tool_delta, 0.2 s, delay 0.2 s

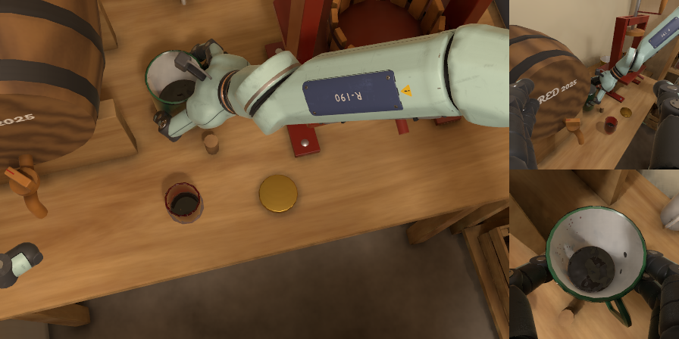R -114 845 396, -52 77 37, 52 -7 85, 80, tips 0 -54 176, 15 49 178, -15 48 178. L -289 539 127, 57 28 77, 82 -11 -56, 152, tips 0 92 177, 15 -91 178, -15 -91 178. Camera 939, 0 95 30, 100 0 0

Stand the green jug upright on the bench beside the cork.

R494499509501501501485t500531495i500476496m500476496 L500500499
